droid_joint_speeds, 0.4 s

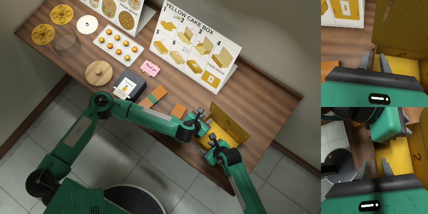R joints 90 64 -94 114 -76 57 -29, 551 -229 81, 15 51 -85, 96 -28 -1, 40. L joints 82 1 -91 84 -140 72 73, 680 -167 65, 68 -20 -71, -29 -96 -1, 30. Torso joints 565. Base. Camera 201 -279 1670, 25 19 -95, 49 -87 -5

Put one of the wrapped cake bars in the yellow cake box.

[0.08, 0.02, 0.03, 0.05, -0.01, 0.05, 0.17, 0.63, 0.19, 0.09, 0.20, 0.05, 0.44, 0.19, -0.28, 0.70, 0.007, 0.000, 0.000, 0.000]
